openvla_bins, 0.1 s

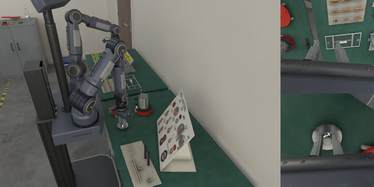R -119 202 1470, 1 85 53, -75 -34 56, 23. L -183 -282 1718, 1 85 53, -12 -53 84, 40. Base. Camera 983, -1 -85 -53

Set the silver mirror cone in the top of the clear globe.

129 116 124 128 128 128 40 128 128 128 128 128 128 93 128 128 128
